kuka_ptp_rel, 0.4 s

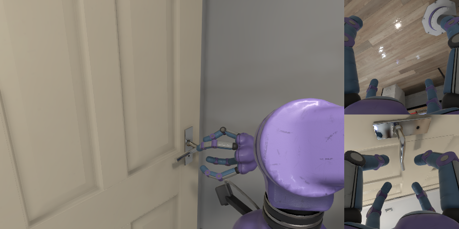R joints -10 11 126 4 -47 -98, 639 -317 1039, 97 -10 -21, -5 78 -62, 80, tips 0 -49 179, 50 0 179, 0 50 178, -50 0 179. L joints 0 140 116 -67 84 -97, 444 406 1226, 0 0 -100, 0 -100 0, 195, tips 0 110 179, 110 0 179, 0 -110 179, -110 0 179. Camera 489 727 1666, 23 -88 -42, -97 -24 -1

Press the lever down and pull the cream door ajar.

R: PTP_REL {A1 -0.55, A2 0.19, A3 0.59, A4 -0.12, A5 -0.09, A6 0.33}
R: GRIP(80.4)
L: PTP_REL {A1 0.06, A2 -0.06, A3 0.04, A4 -0.07, A5 0.05, A6 0.02}
